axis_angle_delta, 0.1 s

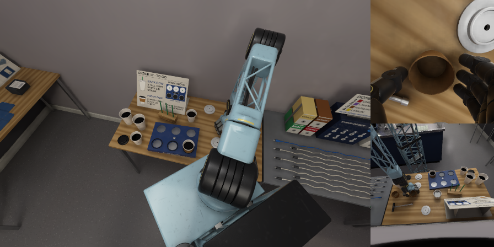R 435 -426 47, 0 1 -100, 24 97 1, 85, tips 0 -55 176, 30 52 178, 0 53 179, -30 52 178. Base. Camera 1 168 1175, 47 -26 -84, -49 -87 0

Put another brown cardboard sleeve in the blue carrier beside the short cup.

position: -0.1 0.0 -0.4; rotation: -0.84 -0.53 0.08 0.1; gripper: 7.0; thumb: 0.0 0.7 0.0; index: 0.0 -0.3 0.0; middle: 0.0 -0.6 0.0; ring: 0.0 -0.3 0.0
base: 0.0 0.0 0.0
